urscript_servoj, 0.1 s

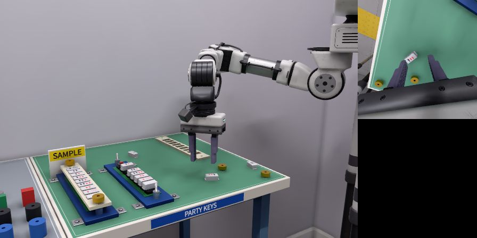R joints 4 101 -91 110 -79 85 13, 526 365 884, -2 0 -100, 100 4 -2, 46. Torso joints 581. Base. Camera 239 1177 1186, 39 -89 -22, -92 -40 -1
servoj([0.0718, 1.7690, -1.5888, 1.9269, -1.3712, 1.4817, 0.2334])
rq_move(149)
set_torso([0.581])
set_base([0.000, 0.000, 0.0000])

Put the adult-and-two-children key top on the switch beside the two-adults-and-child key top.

servoj([0.0812, 1.7463, -1.5922, 1.9910, -1.3988, 1.4805, 0.0183])
set_base([0.000, 0.000, 0.0001])
